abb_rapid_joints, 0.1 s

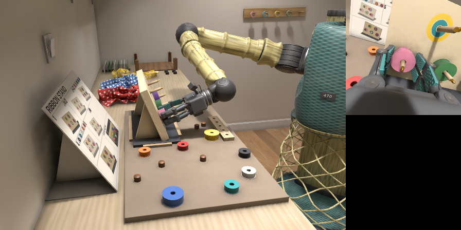R joints 116 55 54 121 -152 -92 111, 794 -397 890, 72 -60 -34, -64 -77 0, 53. Torso joints 455. Base. Camera 1474 235 1262, -70 -61 -37, -65 76 -2
MoveAbsJ [116.0,55.4,54.2,120.7,-152.4,-92.1,111.2], vmax, fine, tool0;
g_MoveTo 53.0;
Set_torso [455.3];
Set_base [0.0,0.0,0.0];

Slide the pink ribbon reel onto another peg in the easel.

MoveAbsJ [115.9,55.3,54.1,120.2,-152.5,-91.6,111.1], vmax, fine, tool0;
g_MoveTo 43.3;
